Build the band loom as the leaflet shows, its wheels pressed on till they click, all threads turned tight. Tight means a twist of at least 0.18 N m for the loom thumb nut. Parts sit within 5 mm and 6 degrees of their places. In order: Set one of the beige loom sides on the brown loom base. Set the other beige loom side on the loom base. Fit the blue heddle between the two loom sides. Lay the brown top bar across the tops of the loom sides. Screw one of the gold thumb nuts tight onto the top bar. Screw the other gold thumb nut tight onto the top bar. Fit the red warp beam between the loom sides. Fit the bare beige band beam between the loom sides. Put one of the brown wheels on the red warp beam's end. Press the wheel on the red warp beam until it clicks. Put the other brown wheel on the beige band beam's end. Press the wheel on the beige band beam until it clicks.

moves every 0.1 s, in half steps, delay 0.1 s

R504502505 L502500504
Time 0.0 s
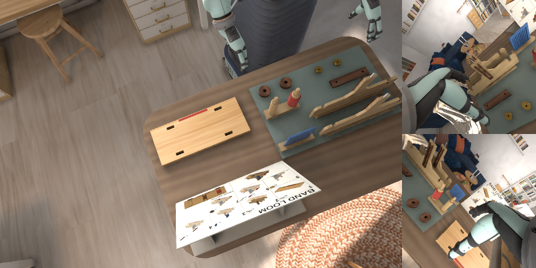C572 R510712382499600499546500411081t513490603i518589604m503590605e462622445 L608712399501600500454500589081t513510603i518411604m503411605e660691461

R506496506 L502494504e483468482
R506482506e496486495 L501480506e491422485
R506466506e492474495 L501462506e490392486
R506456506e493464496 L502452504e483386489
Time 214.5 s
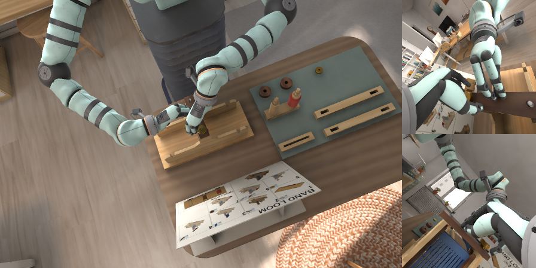C572 R471722339568569525564428525000t511541602i518541605m503544607e373690363 L477720327499600500552501585030t513490605i512432605m505463563e542684399

L501496503500528500500
L501496503499528502500
L501498503499530502500
L502498501498528499500
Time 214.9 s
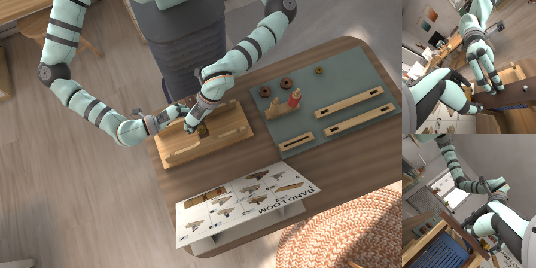C572 R471722339568569525564428525000t511541602i518541605m503544607e373690363 L477720327499600500570501571030t513490605i512432605m505463563e542684398

L501496503500518500500
L502496504500506500500
hold
hold
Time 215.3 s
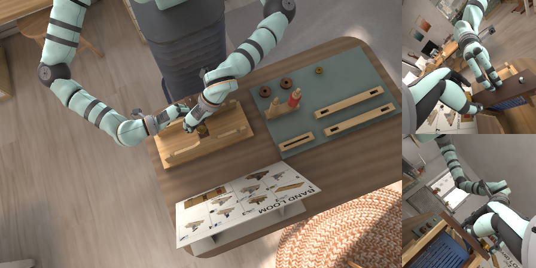C572 R471722339568569525564428525000t511541602i518541605m503544607e373690363 L477720327499600499577501563030t513490605i512432605m505463563e541683398

Lt500497500i500503500
Lt500495500i500505500
Li500505500
Lt500496500i500505500
Lt500496500i500505500
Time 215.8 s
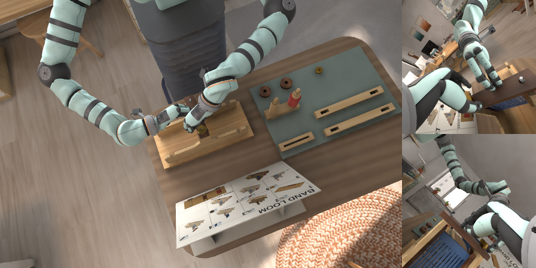C572 R471722339568569525564428525000t511541602i518541605m503544607e373690363 L477720327499600499577501563023t513486605i512436605m505463563e541683398

Lt500496500i500505500
Lt500496500i500505500
Lt499496500i500505500
Lt499495500i500505500
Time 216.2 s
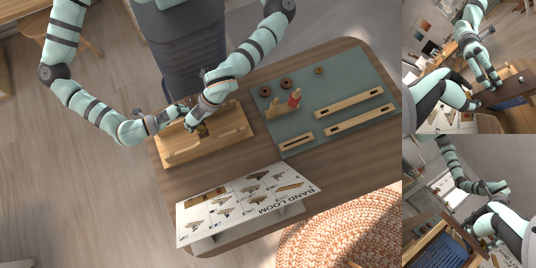C572 R471722339568569525564428525000t511541602i518541605m503544607e373690363 L477720327499600499577501563016t513481605i513442605m505463563e541683398

Lt500495500i500505500
Lt500495500i500505500
Lt500495500i500505500
Lt500495500i501505500
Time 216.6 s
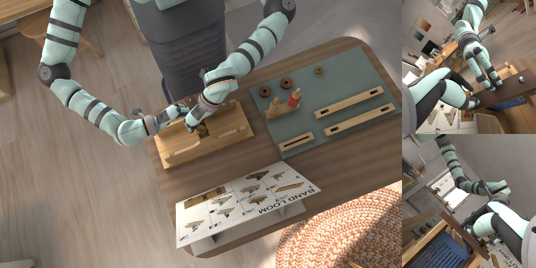C572 R471722339568569525564428525000t511541602i518541605m503544607e373690363 L477720327499600499577501563008t513476605i513447605m505463563e541683398

Lt500495500i501505500
Lt500495500i501505500
Lt500495500i500505500
Lt500495500i500505500
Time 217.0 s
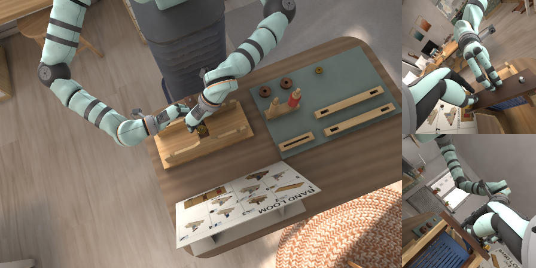C572 R471722339568569525564428525000t511541602i518541605m503544607e373690363 L477720327499600499577501563000t513471605i514453606m505463563e541683398

Lt500495500i500505500
Lt500494499
Lt501488496i502513495m500500499
Lt503473486i505527485m500500497
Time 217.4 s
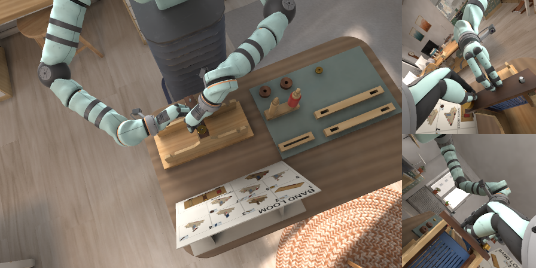C572 R471722339568569525564428525000t511541602i518541605m503544607e373690363 L477720327499600499577501563000t513466605i514457605m505463563e541683398

Lt505466480i507532479
Lt501490497i501506498m500500497
Lt504487496i501509496m500500498
R501498503 Lt505501501i499495502m500500499
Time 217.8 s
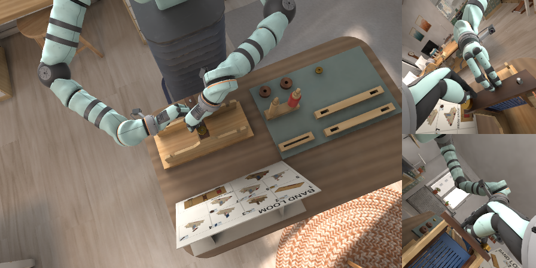C572 R471722339568569525564428525000t510541602i518541605m503544607e373690363 L477720327499600500577501563000t507458602i516467602m505463559e541683398

Lt505505503i498491503m500501501
Lm500501502
Lt512464472i508532471m500500501
Lt513463472m500500497
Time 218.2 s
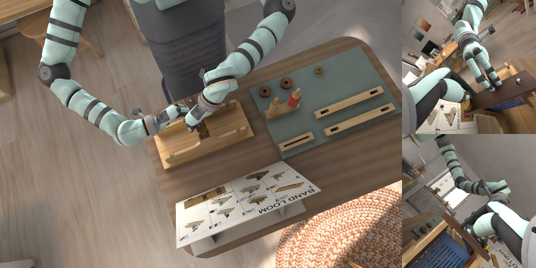C572 R471722339568569525564428525000t510541602i518541605m503544607e373690363 L477720327499600500577501563000t507459602i515465602m505464560e541683398

L501498503i508530473m500500497
Lt505513506i496479511m500500498
Lt510477482i503511489
Lt505506504i497485509m500501499
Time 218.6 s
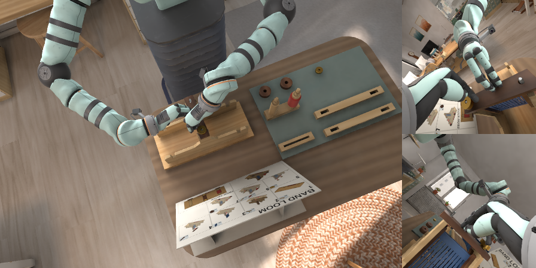C572 R471722339568569525564428525000t511541602i518541605m503544607e373690363 L477720327499600499577501563000t508451599i518478595m505460559e541683398

Lt510474479i504516485
Lt508477482i503513487m500501498
Lt504503502i498490506
Lt504501502i499494505m500502500
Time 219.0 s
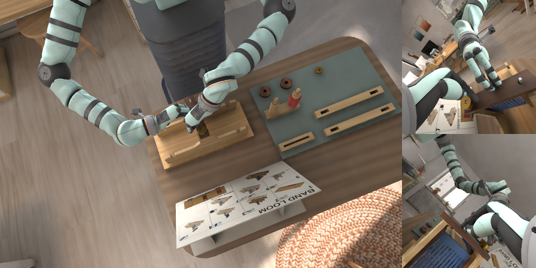C572 R471722339568569525564428525000t511541602i518541605m503544607e373690363 L477720327499600499577501563000t510445595i519480593m505458558e541683398

Lt504501502m500503501
Lt504506504i498489507m500502500
Lt504514506i497483508m500503501
Lm500504502
hold
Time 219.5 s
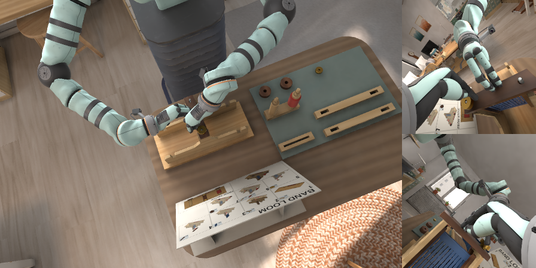C572 R471722339568569525564428525000t511541602i518541605m503544607e373690363 L477720327499600499577501563000t508452600i517474598m505459559e541683398

hold
Lm500502501
Lm500501502
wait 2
L503498502500502500500
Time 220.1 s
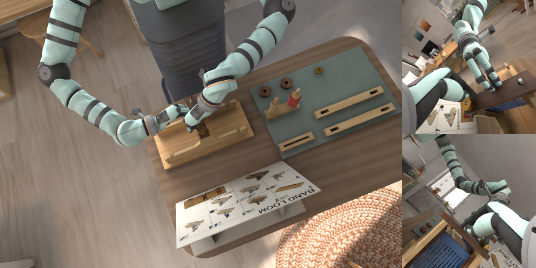C572 R471722339568569525564428525000t511541602i518541605m503544607e373690363 L477720327499600499577501563000t507455601i516470600m505463561e541683398

L503498502500504500500
L503498502500506500500
L503498502500508500500
L502498504500508500500
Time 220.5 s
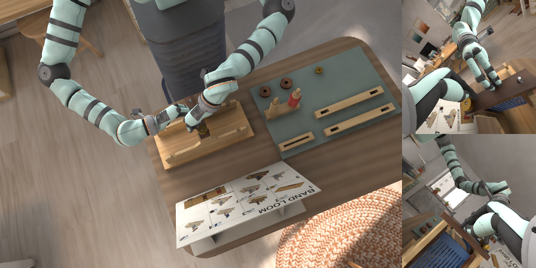C572 R471722339568569525564428525000t511541602i518541605m503544607e373690363 L477720327499600500580501560000t507456601i516470601m505463561e541683398

L502498504500506500500
L502498501500506500500
L502498501500508500500
L502496504500508500500
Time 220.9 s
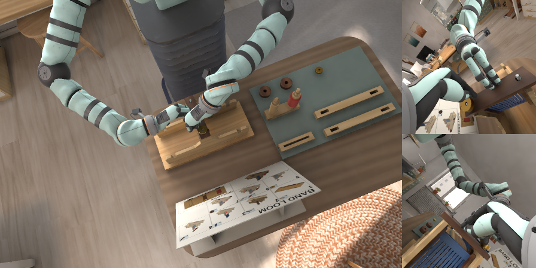C572 R471722339568569525564428525000t511541602i518541605m503544607e373690363 L477720327499600500583501556000t507457602i516467602m505463561e540683397

L502496504500508500500
L501498503500508500500
L501498503500506500500
L501498503500506500500
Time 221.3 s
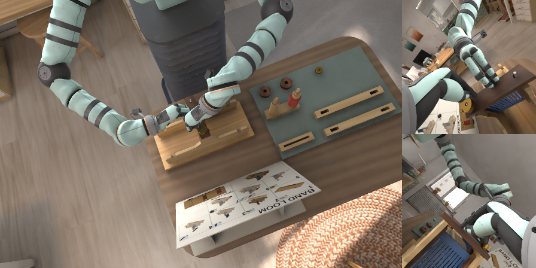C572 R471722339568569525564428525000t511541602i518541605m503544607e373690363 L477720327499600500586501551000t507457602i516467602m505463561e539683397

L501496503499508502500
L501496503499508502500
L503498502500508500500
L503498502500508500500
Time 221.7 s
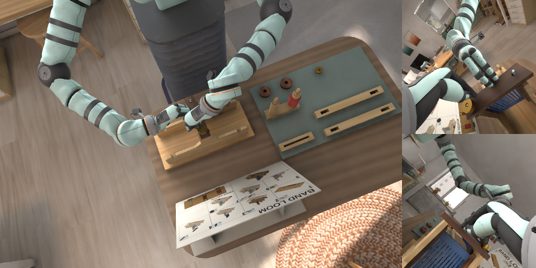C572 R471722339568569525564428525000t511541602i518541605m503544607e373690363 L477720327499600500589501546000t507457602i516466602m505463562e538683397

L501496503498506499500
L501496503498506499500
L501498503500508500500
L501498503500508500500
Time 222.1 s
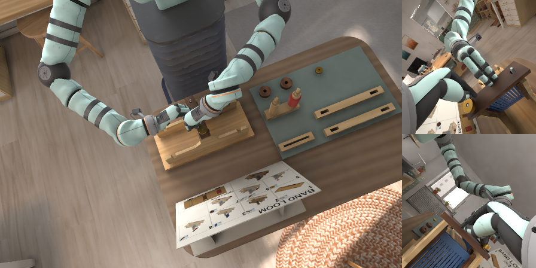C572 R471722339568569525564428525000t511541602i518541605m503544607e373690363 L477720327499600499591501540000t507458602i516466602m505463562e537683396

L502498504500508500500
L502496504500508500500
L501496503500506500500
L501498503500506500500
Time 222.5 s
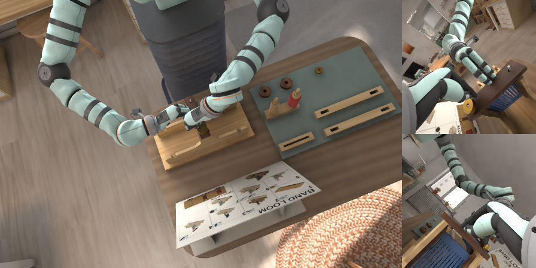C572 R471722339568569525564428525000t511541602i518541605m503544607e373690363 L477720327499600500594501535000t507458602i516466602m505463562e536682396

L502498504500508500500
L502496504500508500500
L501496503500506500500
hold
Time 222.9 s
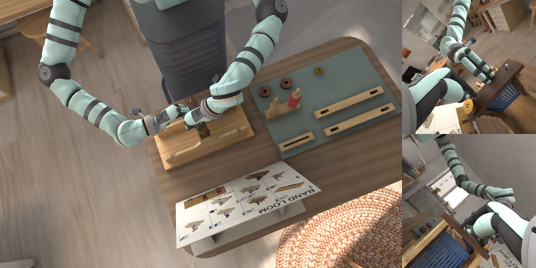C572 R471722339568569525564428525000t511541602i518541605m503544607e373690363 L477720327499600500596501530000t507458602i516466602m505463562e535682395

L501496503
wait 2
Lt506507503i498490504
Lt506517504i498481505
Lt505528503i497470504
Lt506529502i498469502
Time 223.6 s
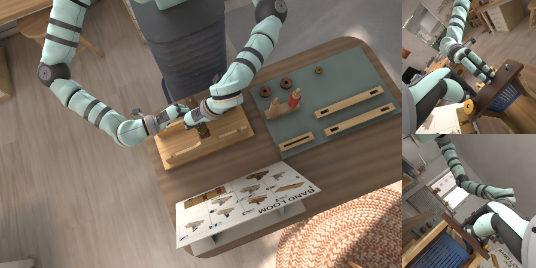C572 R471722339568569525564428525000t511541602i518541605m503544607e373690363 L477720327499600500596501529000t507460603i515461604m505463562e535682395

Lt505529501
Lt502517499
Lt501507499
Lt500501500
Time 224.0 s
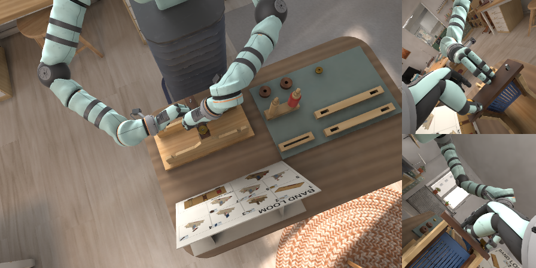C572 R471722339568569525564428525000t511541602i518541605m503543607e373690363 L477720327499600500596501529029t513490604i513433606m505463562e535682395

hold
hold
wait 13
L501496503499486502500
L501496503499472502500
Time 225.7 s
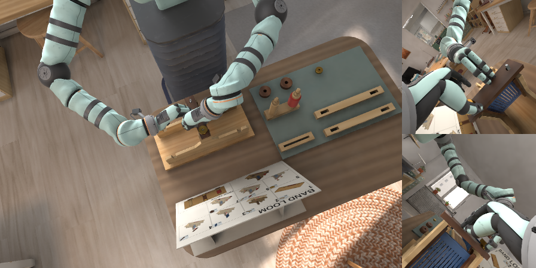C572 R471722339568569525564428525000t511541602i518541605m503543607e373690363 L477720327499600500595501531029t513490604i513432605m505463562e535682395

L502498504500468500500
L502498504500468500500
L502498504500468500500
L501498503500468500500
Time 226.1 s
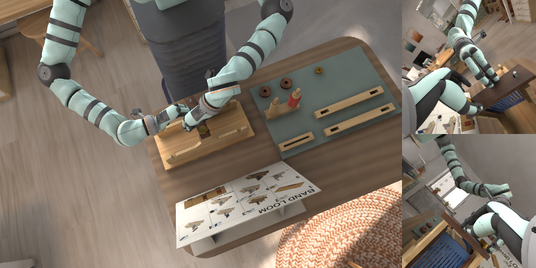C572 R471722339568569525564428525000t511541602i518541605m503543607e373690363 L477720327499600499585501553029t513490604i513432605m505463562e539683397

L501496503500468500500
L502496504500470500500
L501496503500470500500
L501496503500468500500
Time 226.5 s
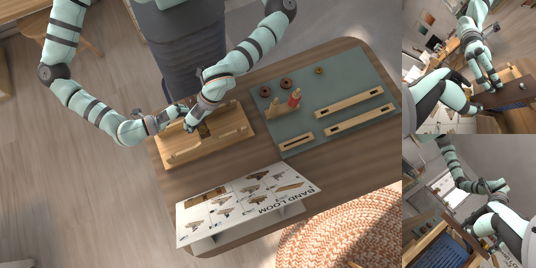C572 R471722339568569525564428525000t511541602i518541605m503543607e373690363 L477720327499600500570501572029t513490604i513432605m505463562e542683398

L501496503500468500500
L501498503500470500500
L502498504499482502500
hold
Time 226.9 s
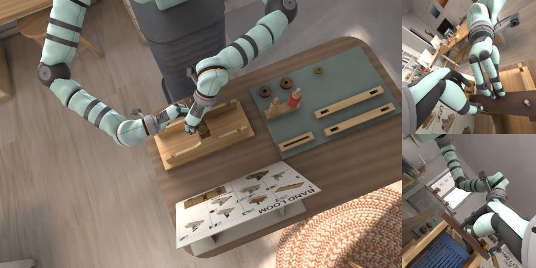C572 R471722339568569525564428525000t511541602i518541605m503543607e373690363 L477720327499600499552501586029t513490604i513432605m505463562e542683398

L502496501500500500500
hold
hold
R502494504 L502492504t500498500i500501500
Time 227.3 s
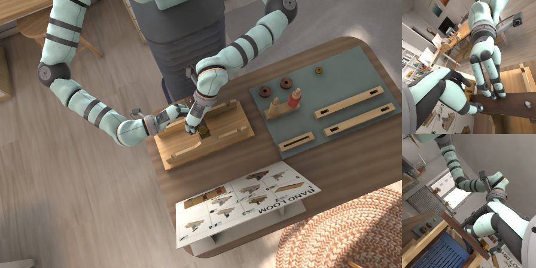C572 R471722339568569525564428525000t511541602i518541605m503543607e373690363 L477720327499600499551501586029t513490604i513432605m505463562e542683398

R502490504 L502484504t500494500i500505500m500500499
R501482503m501496497 L505470503501498506500t500499500i499500500m500501500
R497474505t503503499i499495498 L512460500502494511500i499500500
R494466506t503504499m501495497 L523452498502490523500m500500501
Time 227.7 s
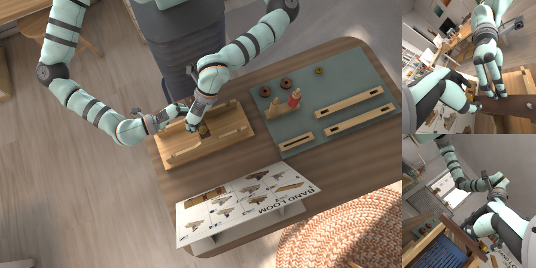C572 R471720339568569525564428525000t511540602i518541605m503543607e372689363 L478715327496600500550502587025t513487604i513434605m505464562e543682398

R495462504t503505499i499494498 L530446498503484535500t500501500
R498466496501500503500t503506498i499494497m500494496 L539454499505480544500
R502476489t503507497i499493497 L543466499506478549500
R509494487501500503500t503503499i499495498m500495497 L544480502508476550500
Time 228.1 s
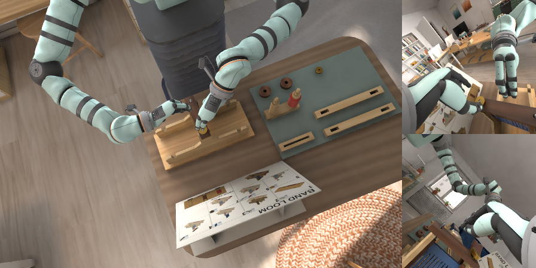C572 R470713338567570525565428525000t510541602i518540605m503544606e370685362 L484705326469595501536511593027t513488604i512433605m505463563e550683402

R516510486t502497500i500500501m501497498 L540494504508474550500
R516520489t502497501 L533506507508472550500
R515522495499502502500m501497499 L528516508508470550500
R513522499i500499500 L521524509506470549500
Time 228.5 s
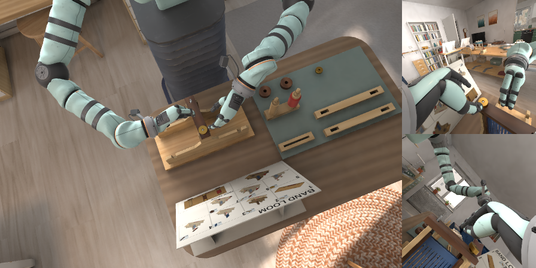C572 R473716335566570525566429524000t510539602i518540605m503543606e374686361 L491705326435576496511514598027t513488604i512433605m505463563e557692412

R509518501t501498500 L513528509507470548500
R503516502i501500500 L505532508507470548500
R501516503 L497534505505470544500
R501516503m500498499 L487534501504472538500
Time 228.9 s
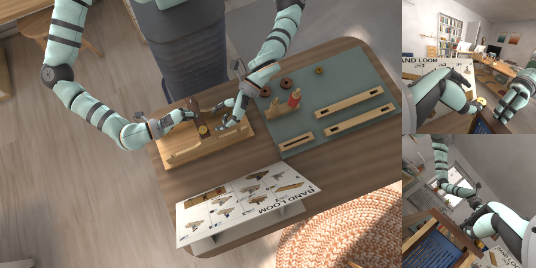C572 R474721334566571524566429524000t510539602i519541605m503543606e377689360 L493711327414548482483507598027t513488604i512433605m505463563e555707423

R499514502 L482532498504478531500
R501516503t501500500i499497499m500494498 L478528498503488518500
R502520504 L479522496502494508500
R503522502t502499501 L481518493
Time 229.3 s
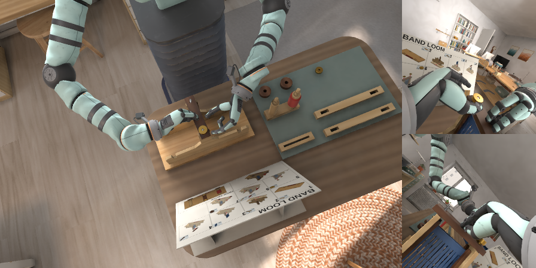C572 R474723334567570524566429525000t511541601i520542605m503545607e378690361 L488717326410531471470500595027t513488604i512433605m505463563e546717429

R503524502 L482516491
R503524502t502499501i498496498 L484512492
Rt503500502i498495498 L487506494
L492504495
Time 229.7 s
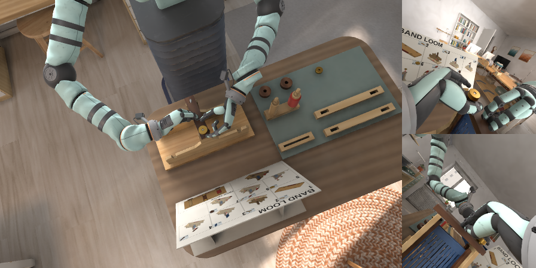C572 R474723334568570524565428525000t511542601i519543606m502546607e378690361 L484720325410531470469500595027t513488604i512433605m505463563e541718428

L495502497
hold
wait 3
L504500498
L505500496
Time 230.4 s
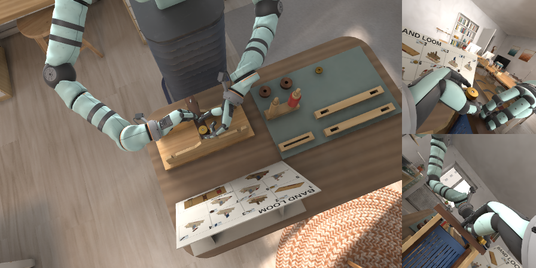C572 R473723334568570524565428525000t511544602i519544606m502547608e378690361 L482721324410531471469500595027t513488604i512433605m505463563e540719427

L505498496
hold
hold
Lt500497500i500503500
L505500496t500495500i500505500
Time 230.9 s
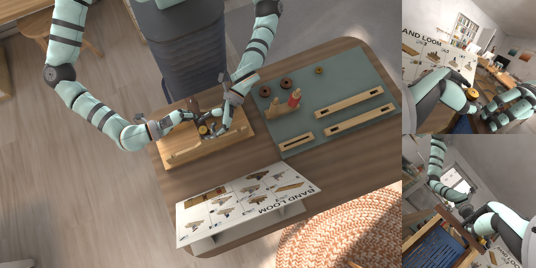C572 R473723334568570524565428525000t511544602i519544606m502547608e378690361 L483721324410531471469500595027t513488604i512433605m505463563e540718427

Li500505500
Lt500496500i500506500
L504498500t500496500i500506500
Lt500496500i500506500
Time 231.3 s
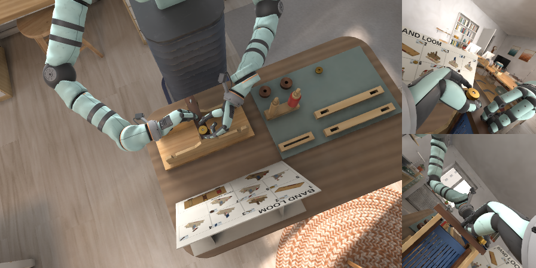C572 R473723334568570524565428525000t511544602i519544606m502547608e378690361 L483721323410531471469500595019t513483604i512439606m505463563e540718427

Lt500496500i500506500
Lt500496500i500501500
Lt499496500
Lt500494499i501511498m500500499
Lt502480493i504526491m500500497
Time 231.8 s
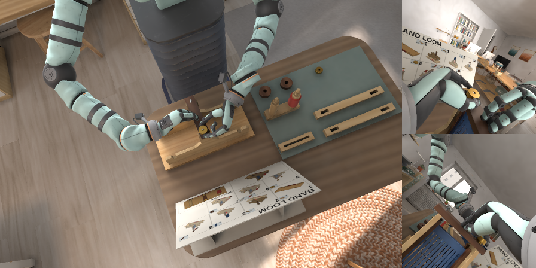C572 R474723334568570524565428525000t511544602i519544606m502547608e378690361 L483721323410531471469500595014t513479605i512441606m505463563e540718427

Lt504467485i507537481
Lt505464482i508539478m500500497
Lt504464482i508539478m500500497
L503498499500502500500
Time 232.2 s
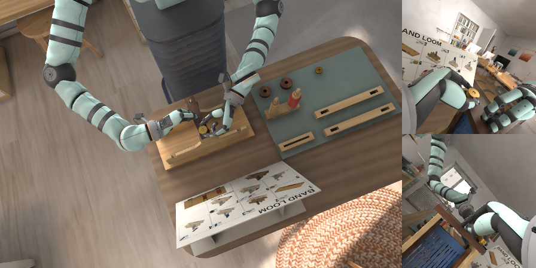C572 R473723334568569524565428525000t511544602i519544606m502547608e378690361 L483721323410531471469500595011t513477604i513444606m505463559e540718427

L501498498500516500500m500500497
L503500495500528500500t505464482e542456465
L506500494500520500500
Lm500500498
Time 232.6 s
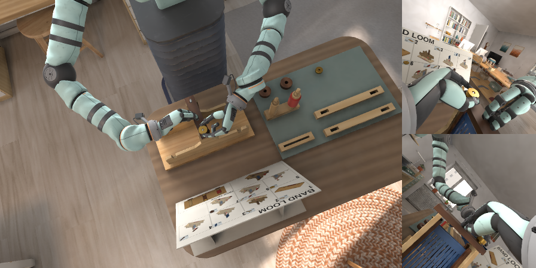C572 R474723334568570524565428525000t511544602i519544606m502547608e378690361 L483721323407531482481500598010t513477604i513444605m505463556e545713423

hold
hold
Lm500499498
L503498499502504501500
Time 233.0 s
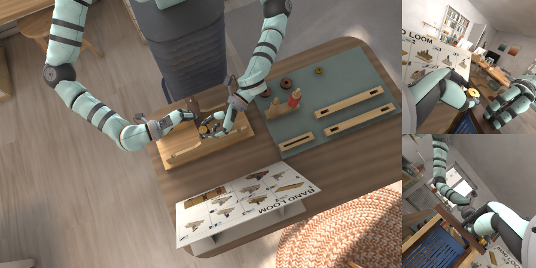C572 R474723334568570524565428525000t511544602i519544606m502547608e378690361 L483721323407532483483500598010t513477604i513444605m505463555e546712422

L504500498502518501500
L503500495500528500500
L505498496499520502500
hold
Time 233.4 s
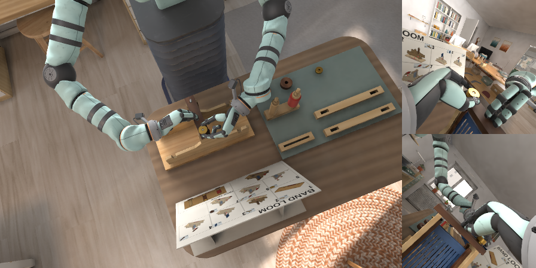C572 R474723334568570524565428525000t511544602i519544606m502547608e378690361 L483721323405531496496500600011t514477604i513445605m505462553e545710418

L503498499500502500500
hold
L503498499500504500500
L504498498502518501500
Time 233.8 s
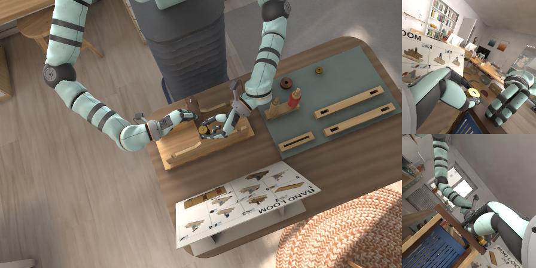C572 R474723334568570524565428525000t511544602i519544606m502547608e378690361 L483721323405531498498501600011t514477604i513445605m505462553e544710418

L502498497502528501500
L502498497500522500500
L503498499
hold
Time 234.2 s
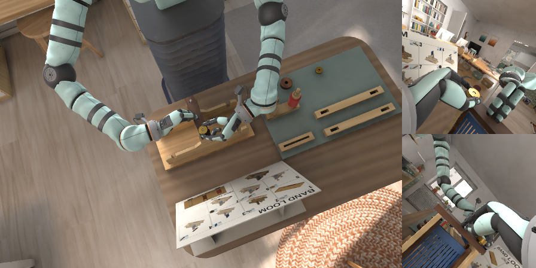C572 R474723334568569524565428525000t511544602i519544606m502547608e378690361 L483721323406531512512500599011t514477604i513445605m505462553e541706412

hold
Lt501480493i504521492
Lt500501500i500501500
Li500499500
Lt500501500i499499500
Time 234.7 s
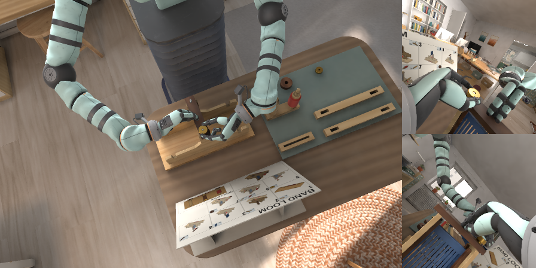C572 R474723334568569524565428525000t511544602i519544606m502547608e378690361 L483721323406531512512500599013t514479605i513444606m505462553e540706412

Lt500501500i500499500
Lt500502500i500499500
Lt499508500i500493500m500501503
Lt499506500i500492499m500501506
Li500494499m500502506
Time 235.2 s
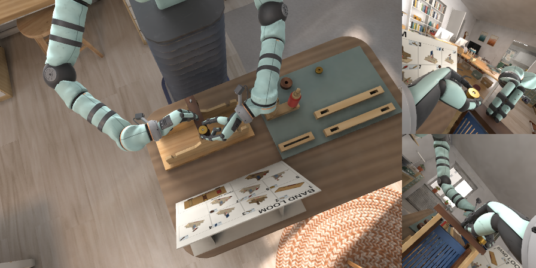C572 R474723334568570524565428525000t511544602i519544606m502547608e378690361 L483721323406531512513500599017t514481605i512440606m505462553e540706412

Lt499501500i500499500m500500505
Lm500500504
Li500502500
hold
